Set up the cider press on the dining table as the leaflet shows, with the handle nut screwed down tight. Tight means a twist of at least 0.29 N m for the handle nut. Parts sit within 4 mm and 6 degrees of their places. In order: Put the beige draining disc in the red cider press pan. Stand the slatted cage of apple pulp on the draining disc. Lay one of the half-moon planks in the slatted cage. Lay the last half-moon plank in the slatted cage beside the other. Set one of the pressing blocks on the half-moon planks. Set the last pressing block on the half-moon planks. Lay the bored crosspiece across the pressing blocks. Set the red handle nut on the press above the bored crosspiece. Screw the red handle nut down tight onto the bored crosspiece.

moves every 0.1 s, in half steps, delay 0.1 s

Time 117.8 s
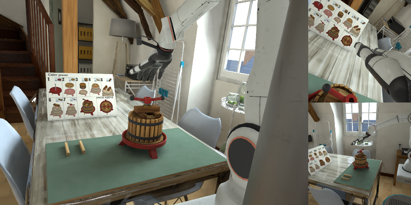C515 R498545469496600503470496595039t588642608i538698643m507706657r476696648l442667628e552454345

Rt473476523i503465524m501361446r509364472l521401501
Rt465479514m501416412r508396422l524400456
Rt476487505i501489506m501479437r504461422l511443432
Rt491496500i500493503l508489454
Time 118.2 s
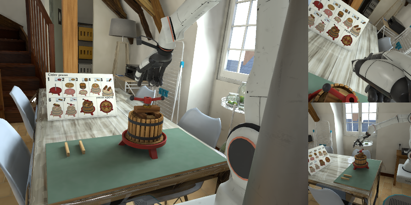C515 R498545469496600503470496595000t551616634i541661670m507556602r486552604l463554608e552454345

Rt499497500m500501495r500502490l504500487
Rt500497501l501501495
R514502499495494497500t499497501r500500499l501501497
R534504501490488494500t499499500
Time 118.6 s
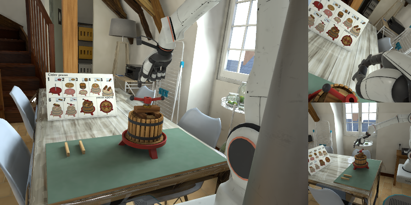C515 R498545469497600503470496595000t547611634i541656672m508557591r486554584l469553579e552454345

R549506503484482491500
R559506501478478490500
R560514492482482492500
R552524481491490495500
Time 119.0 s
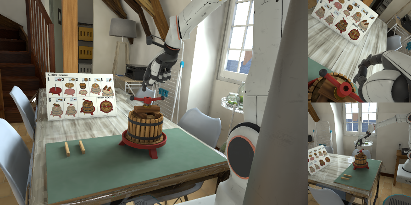C515 R509546469504599490457510590000t546611634i541656672m508557591r486554583l469553578e552455351

R542526475497496498500
R531522478
R530512476
R538504466
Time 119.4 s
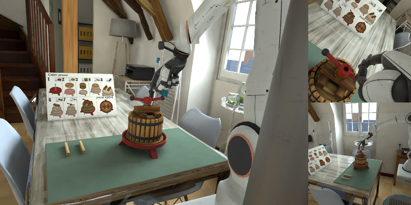C515 R517552465506599488454513588000t546611634i541656672m508557591r486554583l469553578e554455348

R538498446
R531498425
R507498414
R477500415
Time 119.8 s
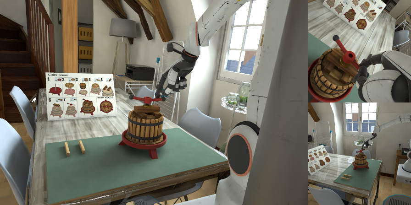C515 R524552452505599489455512588000t546611634i541657672m508557591r486554583l469553578e557453333

R443500433i500498501
R422500458497498498500
R414500493
R416502526
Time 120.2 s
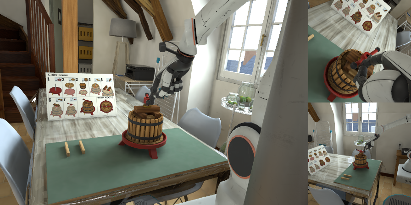C515 R512552440506599489455513588000t546611634i540655673m508557591r486554583l469553578e559453328

R435500558
R461500577
R496500585i501503499
R527498582
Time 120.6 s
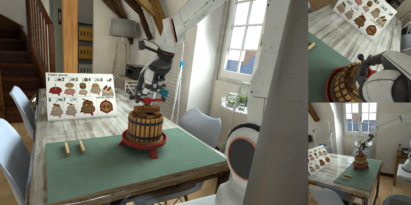C515 R500553453507599487454515588000t546611634i541654673m508557591r486554583l469553578e552454345

R559498563i500503499
R581498539i499502499
R589498505
R586498473
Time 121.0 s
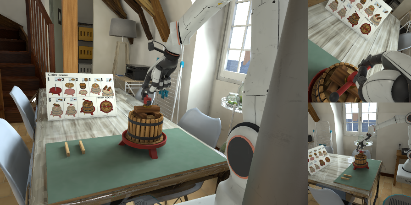C515 R514553464506599487454514588000t546611634i542658672m508557591r486554583l469553578e553455349

R567498443
R542500422i499499501
R506500412i499498501
R475500414i499497502
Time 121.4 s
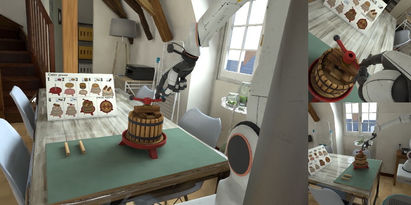C515 R524553452505599488455513588000t546611634i541659671m508557591r486554583l469553578e557453333

R443500433i500497501
R421500460i500497501
R413500495i501499500
R418500527i502500500
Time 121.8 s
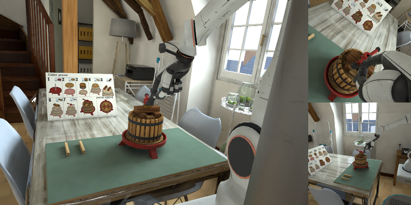C515 R512553440506599488455513588000t546611634i539655673m508557591r486554583l469553578e559453329

R438500557
R460500579
R495500587i501503499
R529500583
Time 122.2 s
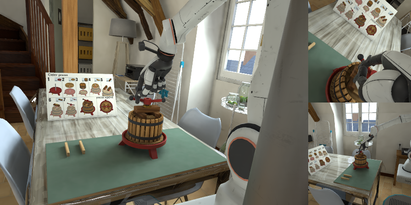C515 R500553455507599487454515588000t546611634i542654673m508557591r486554583l469553578e552454345

R560498564i500503498
R581498539
R590498503i499502499
R586498470i498501500
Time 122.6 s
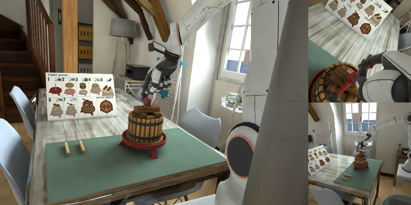C515 R512554465506599487454515588000t546611634i542657671m508557591r486554583l469553578e553455350

R566498441i498499501
R540500421
R505500413i499497501
R472500415i500496501
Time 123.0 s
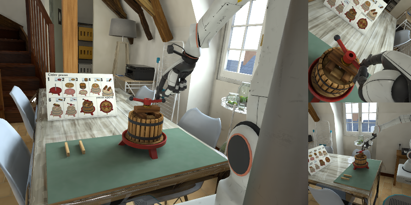C515 R524554450505599489455512588000t546611634i540658672m508557591r486554583l469553578e557453334

R442500435i500497501
R423500461i501498501
R415500496
R417500529
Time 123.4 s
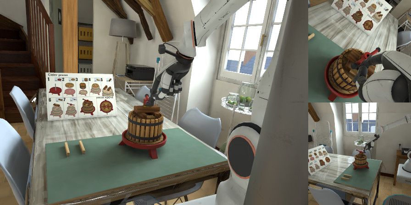C515 R512554440506599488455513588000t546611634i540654673m508557591r486554583l469553578e558453329

R435500558i502501500
R461500577i502502499
R497500586i501503499
R532500582
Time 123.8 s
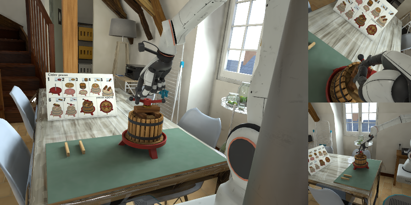C515 R499554453507599487454515588000t546611634i542654673m508557591r486554583l469553578e552454345

R563498563i499503499
R582498537
R589498502
R584500469
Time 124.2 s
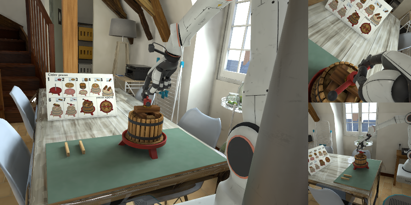C515 R513554465506599487454515588000t546611634i542657672m508557591r486554583l469553578e553455350

R564498440
R540498421
R504500412i499498501
R471500417i499497501
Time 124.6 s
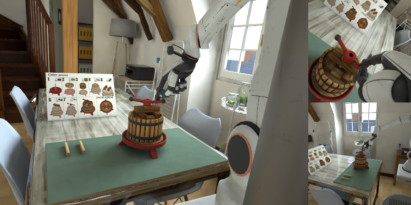C515 R524554452505599489455513588000t546611634i541658671m508557591r486554583l469553578e557453333

R441500437
R420500462i500497501
R414500497i501498500
R417500529i502500500
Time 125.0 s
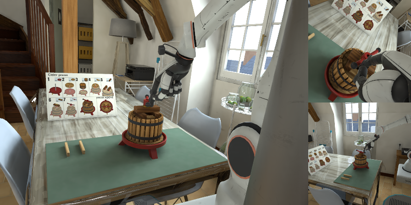C515 R511555440506599488455513588000t546611634i539654673m508557591r486554583l469553578e558453330

R440500558
R463500578
R497500583i501503499
R523500577
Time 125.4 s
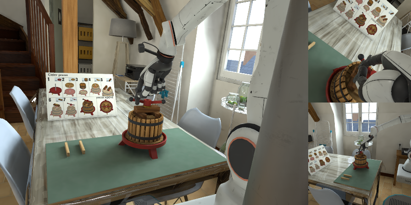C515 R500555453507599487454515588000t546611634i541654673m508557591r486554583l469553578e552454346

R540498555i500503499
R544498536
R533498519
hold
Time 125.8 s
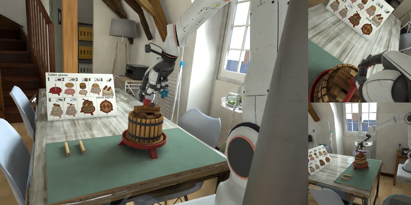C515 R507555464506599487454515588000t546611634i542657672m508557591r486554583l469553578e552456352

hold
R522496501503502499500i499500500
R543496501
R549498498i498499500
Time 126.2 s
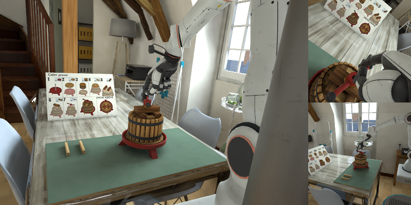C515 R510555465506599488455513588000t546611634i542657672m508557591r486554583l469553578e553455351

R544500491
R538498485
R534498480
R528498479i499498501
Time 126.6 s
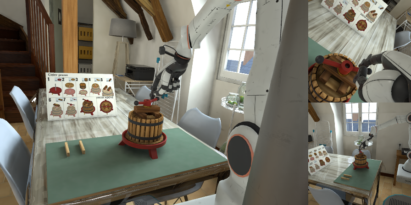C515 R519555463506599488455513588000t546611634i541658671m508557591r486554583l469553578e555454347

R522498478i498496502
R518498480
R514500483i497492503
hold
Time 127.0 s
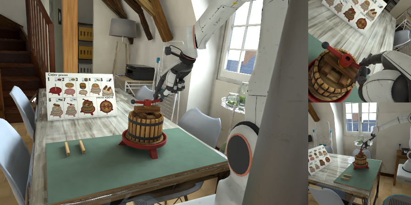C515 R523555460506599489455513588000t546611634i543664669m508557591r486554583l469553578e556454343

hold
R506498494i497488505
Ri496487505
Ri496486506
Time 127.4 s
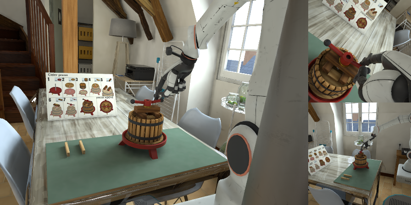C515 R523555459506599488455513588000t546611634i542665668m508557591r486554583l469553578e556454343

R504498498i496484506
R497492505i496483507
R490484513i496481507
R492460509i496481507
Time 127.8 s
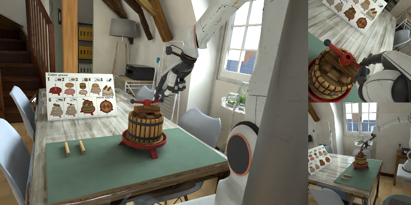C515 R522554461506599488455513588000t546611634i540660671m508557591r486554583l469553578e555454345

R498436499500500500500i498483505
R506424478i499489503
R510424462i502506498
R515436442i503513496
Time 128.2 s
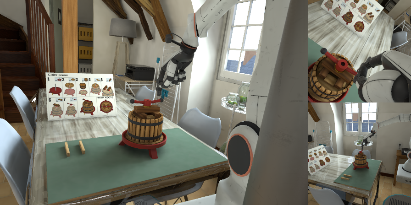C515 R522541459506599488455513588000t546611634i538642677m508557591r486554583l469553578e556453337

R519450430i503512496
R517460434
R514468446
R510476458i500501500
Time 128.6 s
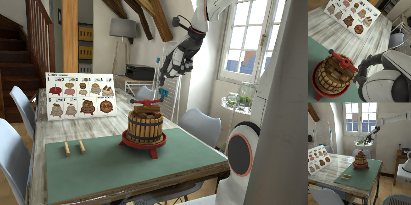C515 R526530445506599489455512588000t546611634i541655672m508557591r486554583l469553578e559454322

R508482470
R504490484
hold
hold
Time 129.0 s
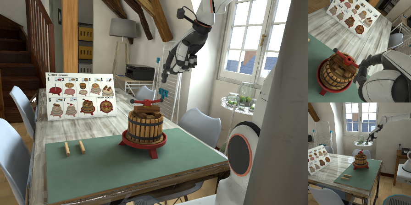C515 R528527440506599489455513588000t546611634i541656672m508557591r486554583l469553578e559454318

hold
hold
hold
hold
R499500502
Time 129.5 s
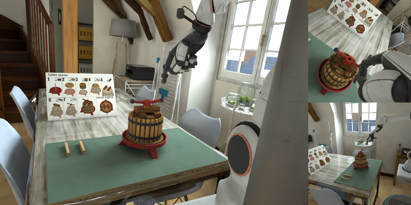C515 R528528440506599488455514588000t546611634i541656672m508557591r486554583l469553578e559454319

hold
hold
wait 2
Rt500491511i498499501m500498506r500499501
Rt496461534i494497503m500499531r500493514l501497505
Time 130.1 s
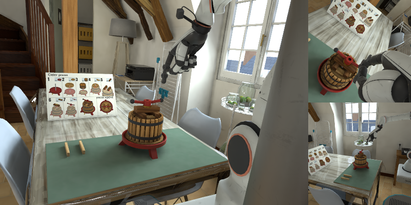C515 R527528440506599488455514588000t546611635i541656672m508557591r486553583l469553578e559454319

Rt488424543i491492504m499536573r498513564l502496536
Rt481402529i492493503m498583575r496565585l497528570
Rt481421507r496598562l489584561
Rt487452495m499543509r499578519l490591525
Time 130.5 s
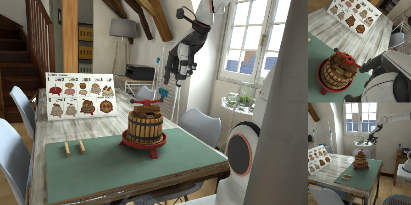C515 R527528440506599488455514588094t531517681i531649676m506615677r482592668l467566641e559454319

Rt494478495m500522499r501531501l497552497
Rr500510498l500517493
Rl500508496
hold
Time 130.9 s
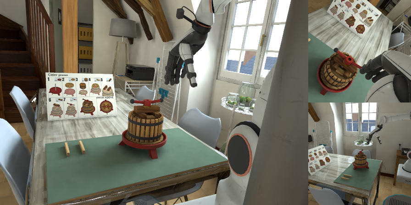C515 R527528440506599488455514588137t522484675i530649677m506649678r482649673l461641649e559454319

hold
hold
hold
hold
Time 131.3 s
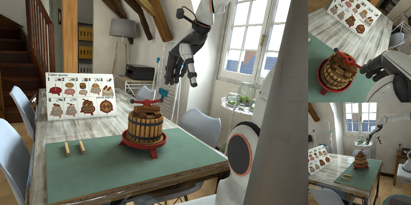C515 R527528440506599488455514588137t522484675i530649677m506649678r482649672l460646647e559454319

hold
hold
hold
hold
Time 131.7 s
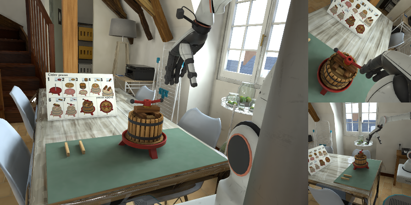C515 R527528440506599488455514588137t522484675i530649677m506649678r482649672l460646647e559454319

hold
hold
hold
hold
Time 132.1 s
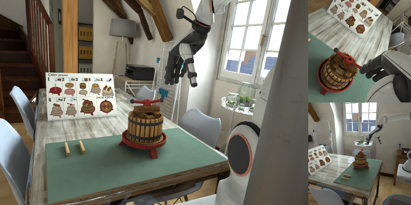C515 R527528440506599488455514588137t522484675i530649677m506649678r482649672l460646647e559454319

done
